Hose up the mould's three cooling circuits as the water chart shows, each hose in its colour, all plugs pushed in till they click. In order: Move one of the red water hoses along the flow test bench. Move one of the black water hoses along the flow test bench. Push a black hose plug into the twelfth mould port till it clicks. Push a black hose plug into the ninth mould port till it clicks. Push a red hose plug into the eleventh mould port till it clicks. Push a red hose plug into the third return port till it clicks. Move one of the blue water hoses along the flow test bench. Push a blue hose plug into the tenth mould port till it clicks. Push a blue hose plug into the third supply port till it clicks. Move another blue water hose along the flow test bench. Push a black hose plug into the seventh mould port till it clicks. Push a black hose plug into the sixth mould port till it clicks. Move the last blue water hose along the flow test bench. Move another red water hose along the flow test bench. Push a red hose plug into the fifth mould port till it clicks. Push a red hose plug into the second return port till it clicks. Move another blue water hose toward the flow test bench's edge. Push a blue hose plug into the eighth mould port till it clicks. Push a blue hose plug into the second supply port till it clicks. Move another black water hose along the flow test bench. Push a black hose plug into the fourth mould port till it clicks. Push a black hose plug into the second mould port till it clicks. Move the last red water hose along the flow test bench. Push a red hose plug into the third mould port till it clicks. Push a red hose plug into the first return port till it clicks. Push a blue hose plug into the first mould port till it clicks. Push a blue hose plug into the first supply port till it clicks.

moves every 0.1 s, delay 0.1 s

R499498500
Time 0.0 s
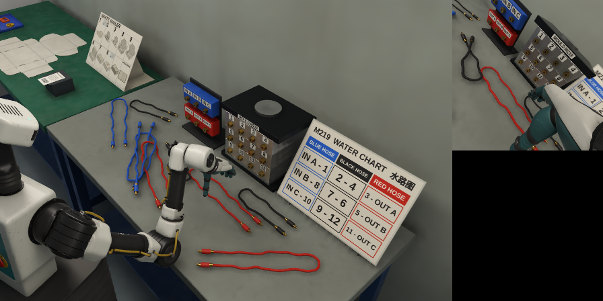C540 R492757517500600500552500586096t515488623i521606624m504606625r487607622l472604602e450771460

Rm500498500
Ri498500500m500481499r500489501l500498501
Ri496500500m500456485r500458494l502476507
Ri495500500m502446462r502437467l506446496
Rm502461457r503451448l507440468
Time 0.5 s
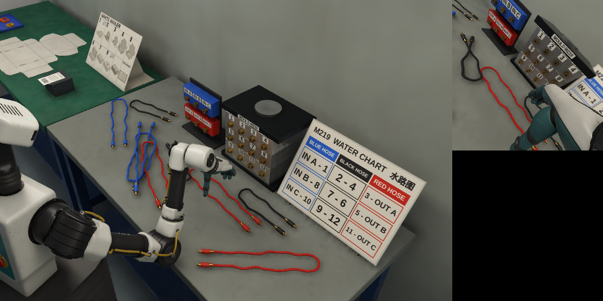C540 R492757517500600500552500586085t515488623i518605624m504570616r487575619l473587608e450771460

Ri498500500m502484470r502479458l505463455
Rl501490466
Rm500499494
Rt500501500i500499500m500500496r500501495l500501494
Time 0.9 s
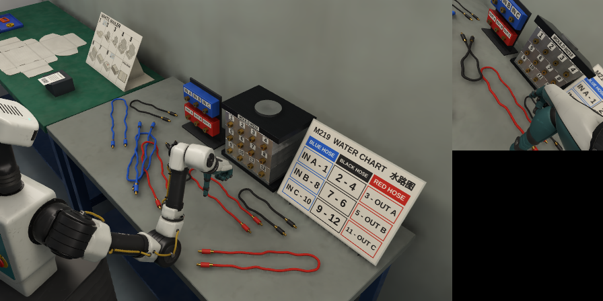C540 R492757517500600500552500586072t515488623i515605624m506544578r490539570l478538564e450771460

R496494498t500512501i500489501
R494491496t500515501i500487501
Rt500513498i500485494
Rt500511492i500486486
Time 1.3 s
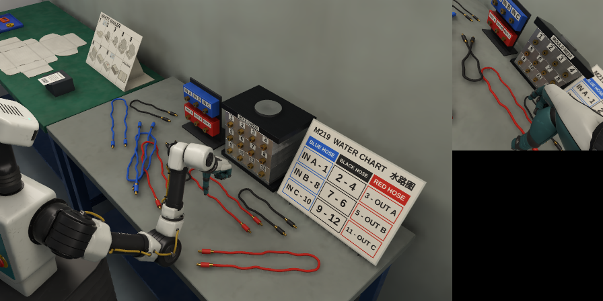C540 R491755517500600500552500586053t515501624i515593625m506544575r490540566l478539560e451770460

Rt501512484i501487484
Rt501510485i501490489
Rt500511490i501490496
Rt500511496i501490499
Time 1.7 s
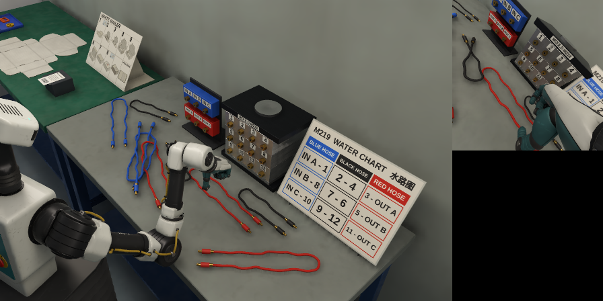C540 R491755517500600500552500586029t517515608i516575608m506544575r490540566l478539560e451770460

Rt501512499i500495500
R498497500501500499500i500495500
Rt500498500i501497499m500500499
Ri501497500m500499500
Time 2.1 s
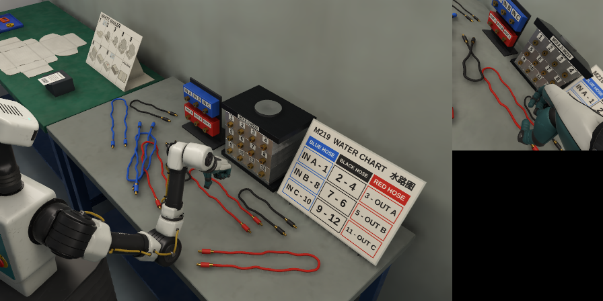C540 R491755517500600501552499586012t517528606i517567608m506544574r490540566l478539560e450771460

Rt501500500i500498500m500500501
Rt501503500m500500501
Rt501504500
R498497499t500504499i501495499m500500499r500500499
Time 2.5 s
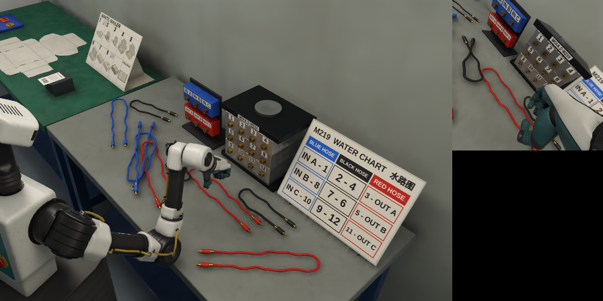C540 R491755517500600501552499586012t518527606i518565608m506543575r490540566l478539560e450771460

R498491499t500509497i502491496m500500497r500500497l501501498e502493498
R498482499t500502499i500498499m500500499r500500499l500501500e500484499
R498474499t500498501i499505501m500500501r500500501e499476499
R497471499l500500501e499473500
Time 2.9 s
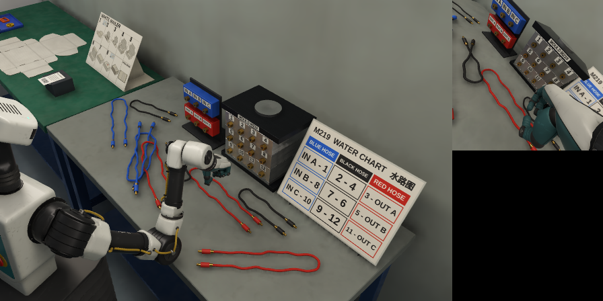C540 R491750516500600501552499586004t518532605i519560606m506543573r490540565l479539559e450765461

R498474500e499474499
R499476501i500501501e498475498
R499478500e498476497
R498478500e498477497
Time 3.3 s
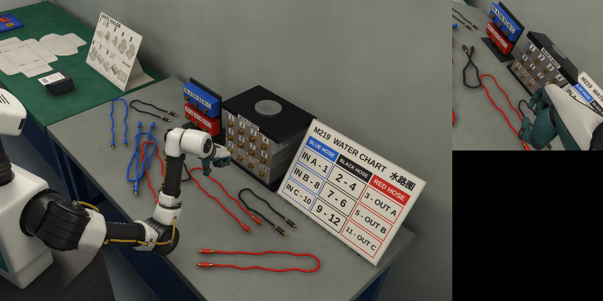C540 R490739516500600501552499586010t518529606i518565608m506543574r490540566l478539560e449754461

R498479500e498477497
R499483500e497479495
R499490500499500500500e498486494
R499497500
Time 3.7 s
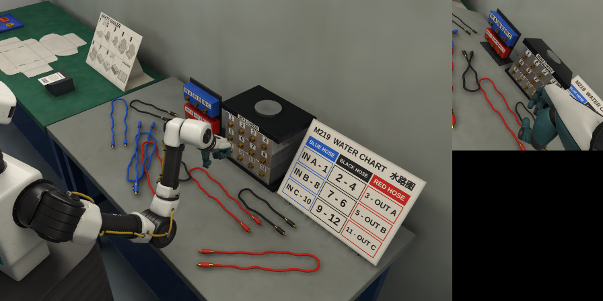C540 R490732516500600500552499586010t518529606i518565608m506543574r490540566l478539560e447745460

hold
hold
hold
R498496501t500499500i500501500
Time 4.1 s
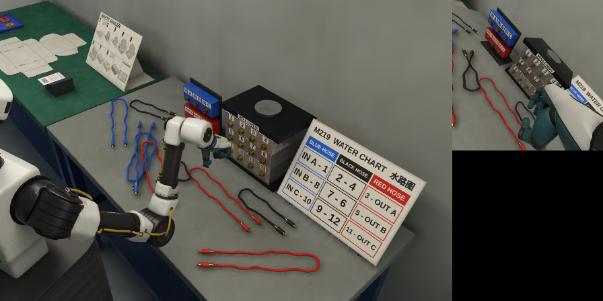C540 R491732517500600500552500586010t518529606i518565608m506543574r490540566l478539560e447746459

R499498507501497500500t499497500i499503500
R501501515501493500500
R502505519500488500500
R502508521500485500500
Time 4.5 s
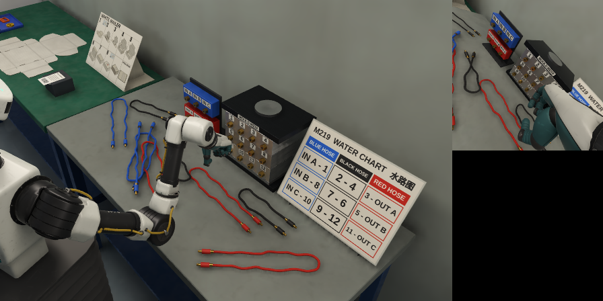C540 R491733521500600500546500589014t517527606i517568608m506543574r490540566l478539560e447744461

R502510520501483501500
R501510518501482501500
R500510517501482500500
R499511517501482500500
